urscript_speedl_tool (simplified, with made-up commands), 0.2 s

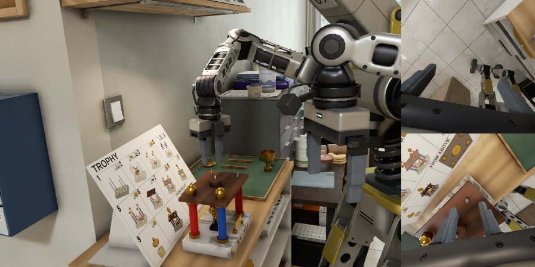R 11 335 990, 0 100 0, 81 1 58, 38. L 196 230 542, 0 100 0, -18 0 98, 110. Base. Camera 535, -2 25 97, 100 6 0

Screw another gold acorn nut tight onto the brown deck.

right: speedl(in_tool([0.114, 0.204, 0.028, 0.00, -0.02, -0.96]), a=5)
right: rq_move(168)
left: speedl(in_tool([0.000, 0.000, 0.000, 0.00, 0.00, 0.00]), a=5)
left: rq_move(0)
set_base([0.000, 0.000, 0.00])
